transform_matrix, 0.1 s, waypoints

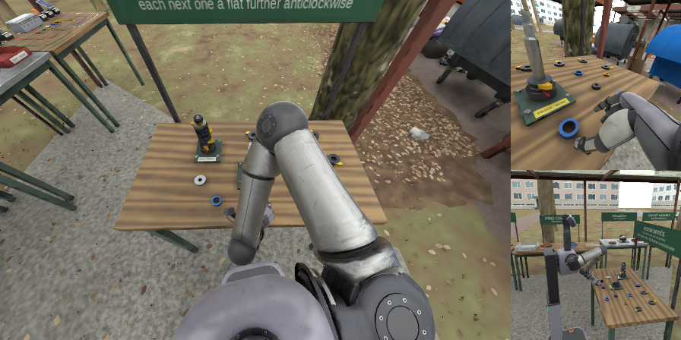R 331 -63 57, 62 14 -77, 23 -97 0, 37, tips 13 6 105, 13 74 106, 5 37 62, -8 34 56. Base. Head -11 57. Camera 120 -14 627, 54 -10 -83, -19 -98 0
matrix: 0.747 0.228 0.624 0.331 0.178 -0.974 0.143 -0.063 0.640 0.004 -0.768 0.057; gripper: 0.037; thumb: 0.013 0.006 0.105; index: 0.013 0.074 0.106; middle: 0.005 0.037 0.062; ring: -0.008 0.034 0.056
base: 0.000 0.000 0.000
head: -0.192 0.988

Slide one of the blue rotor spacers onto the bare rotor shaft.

matrix: 0.748 0.218 0.627 0.347 0.168 -0.976 0.139 -0.059 0.642 0.001 -0.767 0.038; gripper: 0.034; index: 0.013 0.072 0.106; middle: 0.005 0.036 0.062
base: -0.001 0.000 -0.001
head: -0.194 0.986
